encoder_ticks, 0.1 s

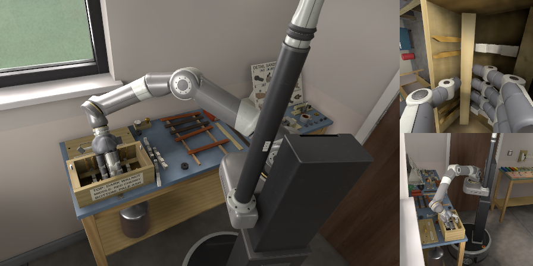R joints -55 66 21 59 -24 102 12, 195 584 55, -58 -24 -78, 72 29 -63, 18, tips 0 -22 175, 30 19 178, 0 19 178, -30 19 178. Torso joints 820. Base. Camera -500 416 866, 75 -17 -63, -13 -99 11
1418,2801,2284,2725,1781,3203,2188,18,0,-22,175,30,19,178,0,19,178,-30,19,178,820,0,0,2048

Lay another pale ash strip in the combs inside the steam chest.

1416,2786,2281,2755,1793,3155,2209,3,0,-16,173,30,15,177,0,15,177,-30,17,177,820,0,0,2048
